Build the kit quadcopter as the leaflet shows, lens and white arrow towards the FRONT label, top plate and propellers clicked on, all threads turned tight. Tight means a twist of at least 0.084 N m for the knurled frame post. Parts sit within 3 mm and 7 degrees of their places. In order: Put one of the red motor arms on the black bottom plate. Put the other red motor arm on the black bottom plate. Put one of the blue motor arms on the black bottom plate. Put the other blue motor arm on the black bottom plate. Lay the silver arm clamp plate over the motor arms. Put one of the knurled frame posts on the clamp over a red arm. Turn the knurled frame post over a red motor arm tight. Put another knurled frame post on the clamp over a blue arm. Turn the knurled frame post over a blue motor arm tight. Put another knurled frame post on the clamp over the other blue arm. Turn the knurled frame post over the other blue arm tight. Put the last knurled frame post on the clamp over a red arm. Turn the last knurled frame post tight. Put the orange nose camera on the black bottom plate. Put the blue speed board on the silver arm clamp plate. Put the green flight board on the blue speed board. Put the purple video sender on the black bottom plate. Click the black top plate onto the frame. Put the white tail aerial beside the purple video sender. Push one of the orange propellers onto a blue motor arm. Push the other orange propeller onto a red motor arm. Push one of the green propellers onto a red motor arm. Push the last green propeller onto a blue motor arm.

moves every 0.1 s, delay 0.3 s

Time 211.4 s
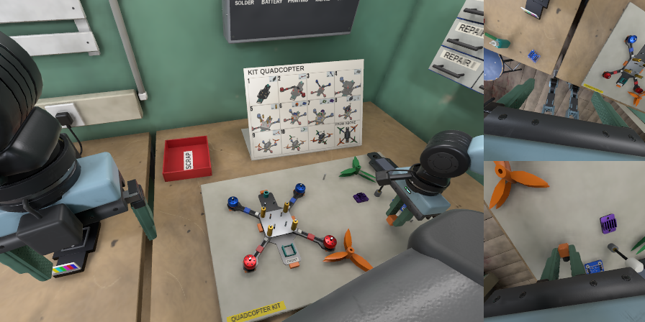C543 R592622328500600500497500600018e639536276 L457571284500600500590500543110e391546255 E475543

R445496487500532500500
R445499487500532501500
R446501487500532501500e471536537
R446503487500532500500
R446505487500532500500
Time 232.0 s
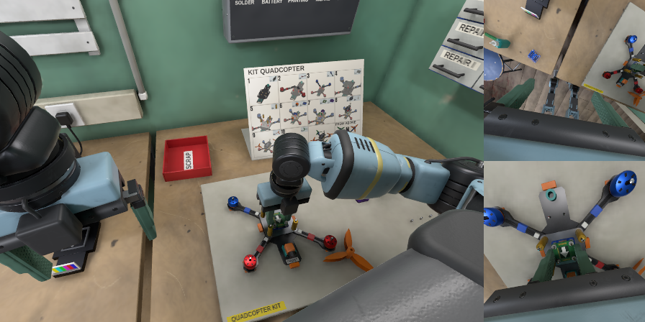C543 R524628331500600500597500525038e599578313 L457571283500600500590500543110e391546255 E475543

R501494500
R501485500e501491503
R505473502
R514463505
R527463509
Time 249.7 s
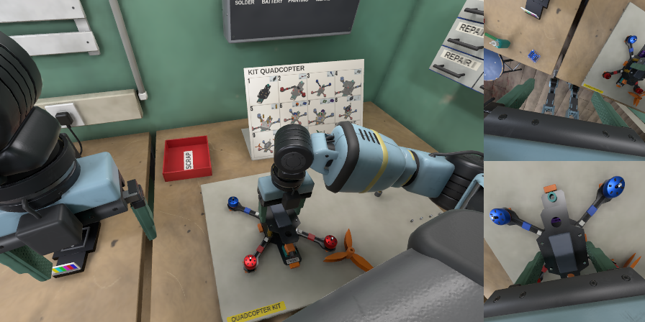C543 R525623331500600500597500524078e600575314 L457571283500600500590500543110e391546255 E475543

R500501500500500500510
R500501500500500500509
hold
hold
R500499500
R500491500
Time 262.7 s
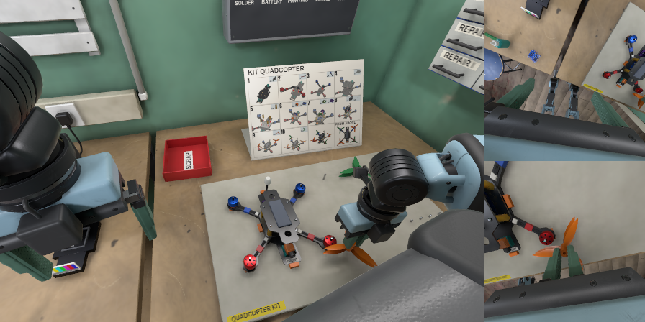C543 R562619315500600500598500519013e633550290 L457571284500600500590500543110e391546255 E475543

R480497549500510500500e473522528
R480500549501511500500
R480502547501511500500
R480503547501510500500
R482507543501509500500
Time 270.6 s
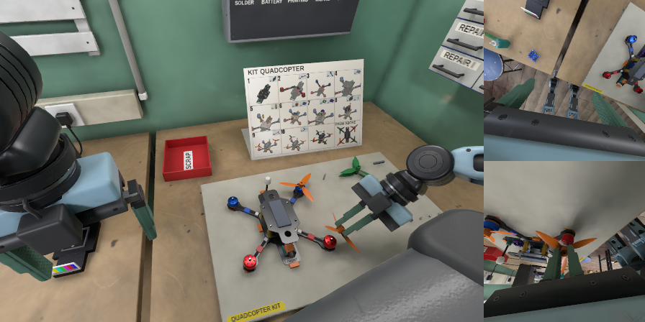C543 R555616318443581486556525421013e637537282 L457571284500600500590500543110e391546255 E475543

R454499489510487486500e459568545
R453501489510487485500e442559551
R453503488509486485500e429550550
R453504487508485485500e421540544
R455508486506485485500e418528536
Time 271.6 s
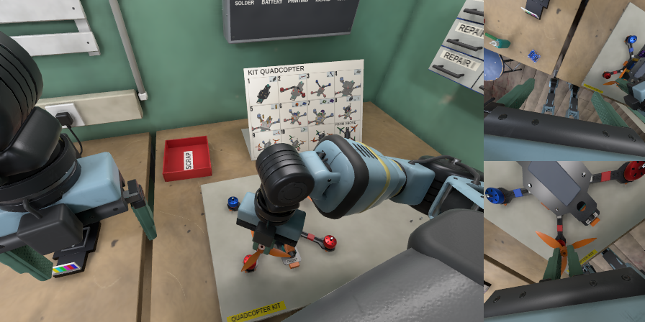C543 R508617305496600499594503467013e582579320 L457571284500600500590500543110e392546255 E475543

R500501500500500500500
R500500500
hold
R500501500
R500503501500501500500
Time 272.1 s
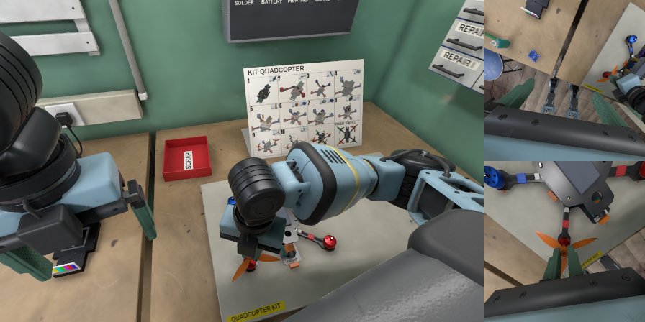C543 R506620305500600500596500471013e580579321 L457571284500600500590500543110e391546255 E475543

R499505501
R499506500
R500507500
R500507500
R500505500
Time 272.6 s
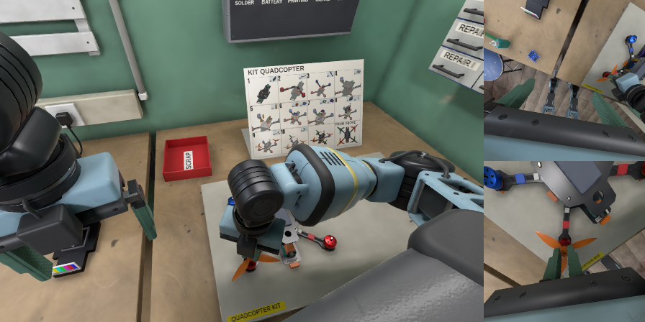C543 R506622305500600500595500470013e580580320 L457571284500600500590500543110e391546255 E475543

hold
hold
R500504500
R500507500
R501511500
R501515500
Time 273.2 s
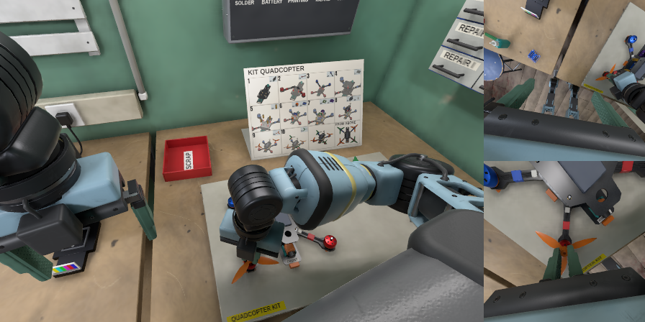C543 R506624305500600500595500470013e580581320 L457571284500600500590500543110e391546255 E475543

hold
hold
R500510500
R500505500
R500501500
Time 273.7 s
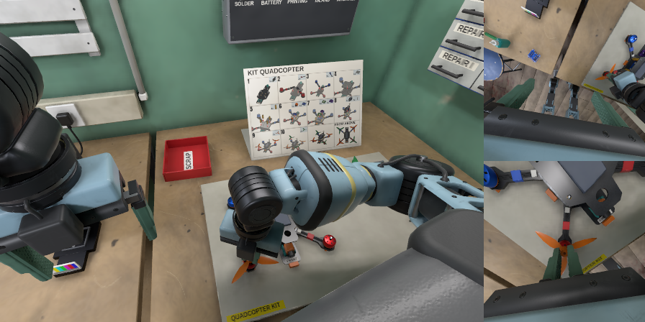C543 R506625305500600501595501470013e581581320 L457571284500600500590500543110e391546256 E475543

R500498500
R500497500
hold
hold
hold
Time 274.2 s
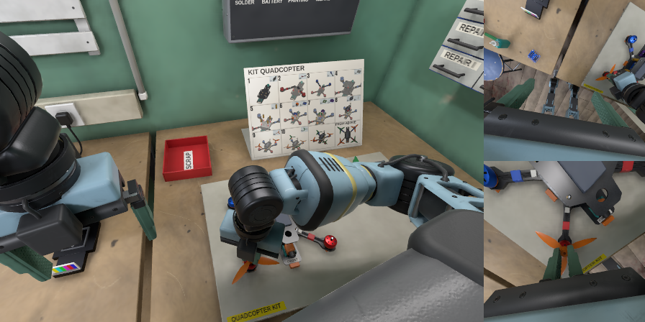C543 R506624305500600500595500470013e581581319 L457571283500600500590500543110e391546255 E475543

R500501500
R500502500500500499510
R500502500500500499509
R500501500500500500500
hold
R500499500
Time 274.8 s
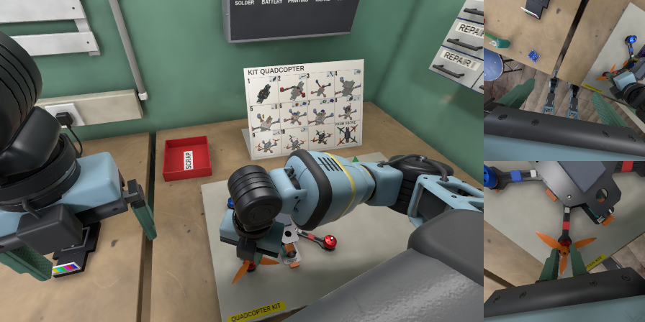C543 R506625305501600500595499470023e580581320 L457571284500600500590500543110e391546255 E475543

R500491500
R503482502
R515480513
R528482524500499500504
R537487531e542478494
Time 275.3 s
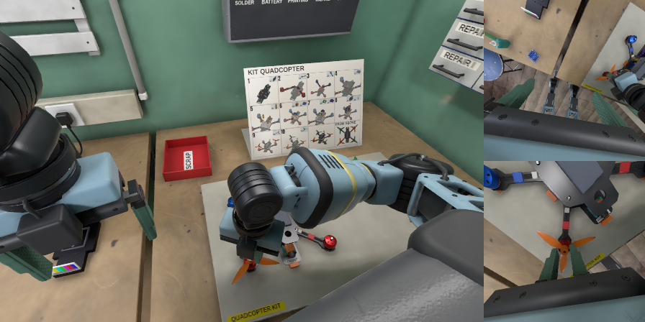C543 R506621305500600500595500470022e581579320 L457571283500600500590500543110e391546255 E475543

R540493533500499500500e544478490
R540497534
R540498534500499500500
R541499534
R541500535500499500500
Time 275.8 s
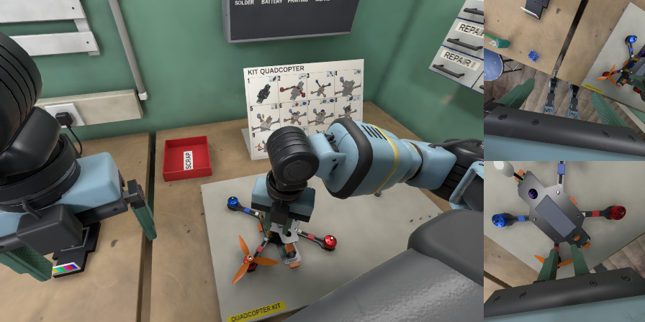C543 R525615321500600500596500471026e601569316 L457571283500600500590500543110e391546255 E475543

R540501534
R540500534501499499500
R540500534
R541500534500499500500
R541500534500499500500
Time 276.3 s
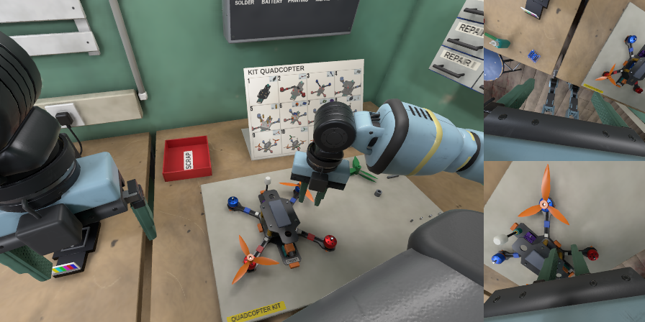C543 R546614339500600500596500473026e617562307 L457571283500600500590500543110e391546255 E475543

R541500535
R540501534500499500500e505492496
R540502534
R540503534501499499500
R539505534
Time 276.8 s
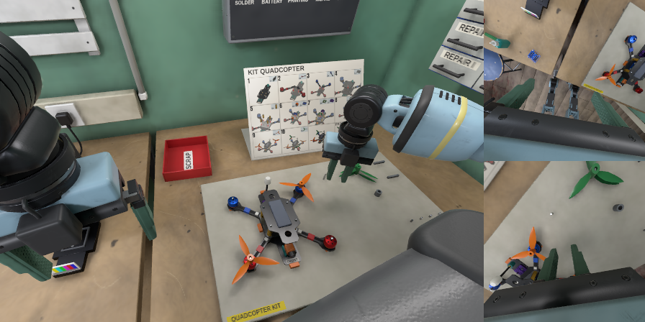C543 R568615358500600499597500474026e622558303 L457571284500600500590500543110e391546255 E475543

R538508533501499500500
R535512530500499500500
R525515520500499499500
R513515511
R504510505
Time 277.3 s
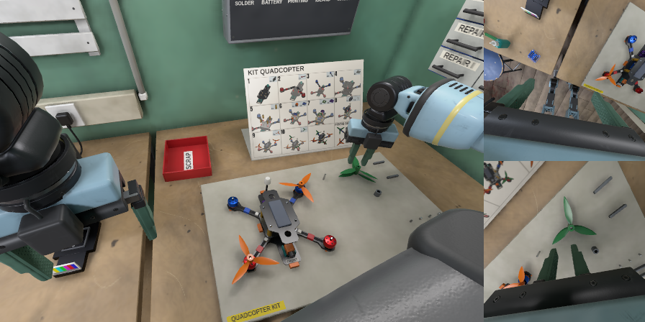C543 R589618375499600499597500476026e620559305 L456571284500600500590500543110e391546255 E475543

hold
R500500500
hold
R500501500
R500505500
R500509499
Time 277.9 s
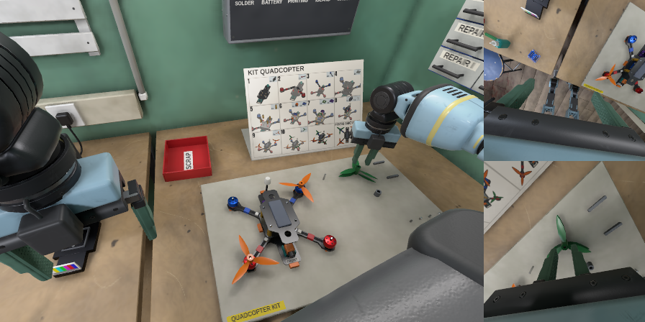C543 R593622378500600500597500477026e618560306 L456571284500600500590500543110e391546255 E475543

R500510499
R499510500
R499509500
R500508500
hold
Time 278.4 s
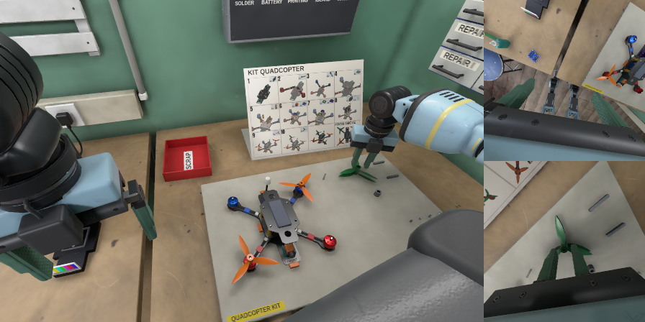C543 R593627378500600500597500476026e618562306 L457571284500600500590500543110e391546255 E475543

hold
R500500500500500500474
hold
hold
hold
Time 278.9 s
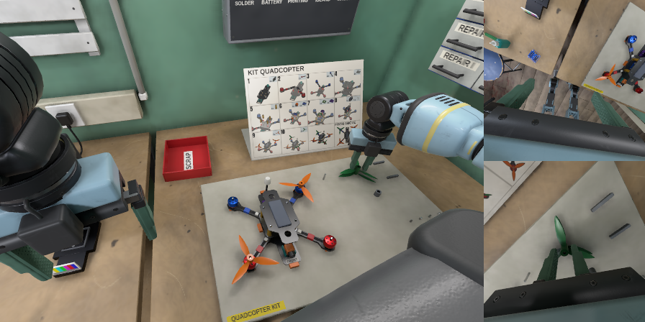C543 R593629378500600500597500476024e618563306 L457571284500600500590500543110e391546255 E475543

hold
hold
R500492500
R499484499
R494477492500498500500
R488476481500496500500
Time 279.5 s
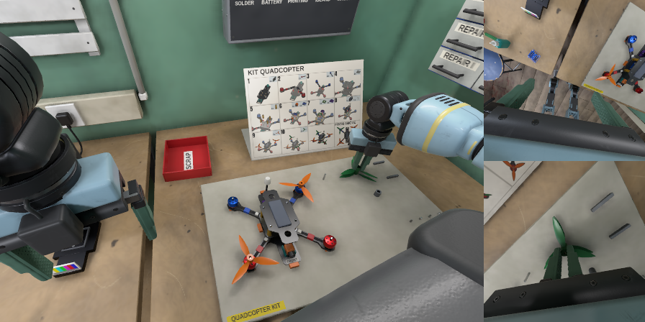C543 R593628378500600500597500477012e618562306 L457571284500600500590500543110e391546255 E475543

R481480470500495501500
R476487461499494501500
R473493457499494500500
R473495457500494500500
R472498457499494501500
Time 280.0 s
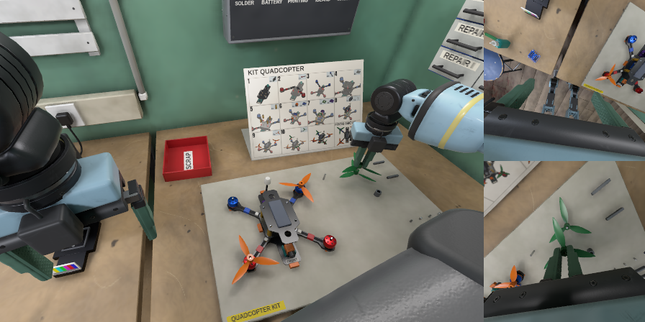C543 R585617366500600500599500484012e625557300 L457571284500600500590500543110e391546255 E475543

R472499456499493501500
R472501456499493500500
R472501456499494500500
R472502456499494500500
R472503457500494501500
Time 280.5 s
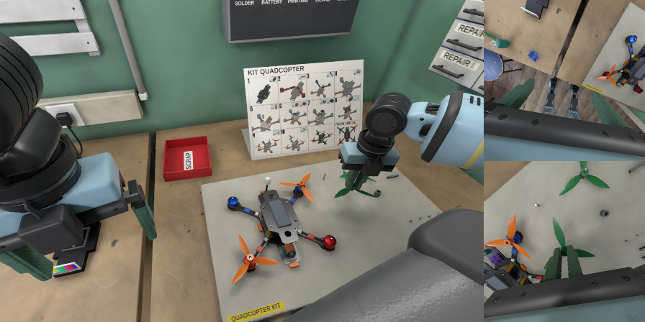C543 R570616343500600500600500496012e630553294 L456571284500600500590500543110e391546255 E475543

R473505458500494501500e495503505
R476507461499494500500
R482509473499496500500
R490511485499498500500
R496508494
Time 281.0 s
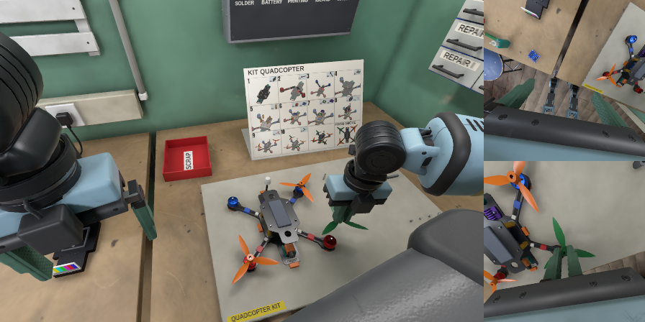C543 R556617320500600500600500507012e629554296 L457571284500600500590500543110e391546255 E475543

hold
hold
hold
R500501501500503501500
R501503501500505501500
R501505500500504500500
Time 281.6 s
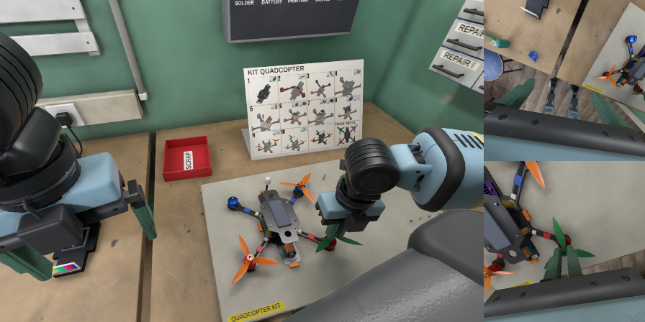C543 R553621316500600500600500509012e627557297 L457571284500600500590500543110e391546255 E475543

R500506500
R500507500
R500508500
R500506500
hold
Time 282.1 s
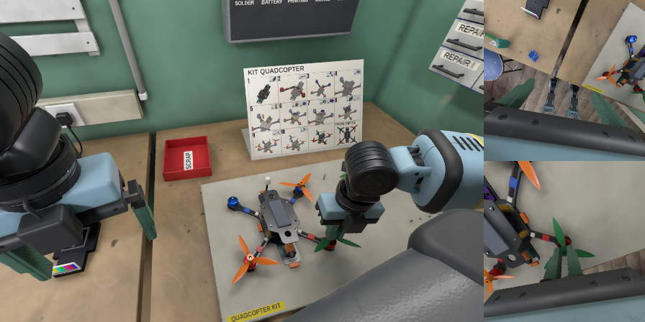C543 R554623317500600500600500503012e627557297 L457571284500600500590500543110e391546255 E475543

hold
R500504500
R500508500
R500512500
R500515500
R500515500
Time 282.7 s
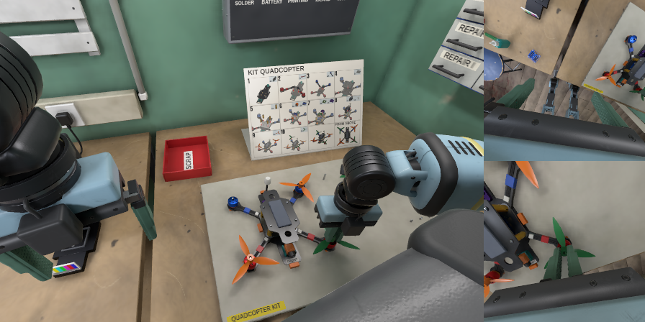C543 R554625317500600500600500503012e627558297 L457571284500600500590500543110e391546255 E475543

R500514500
R500510500
R500506500
R500502500
R500498500
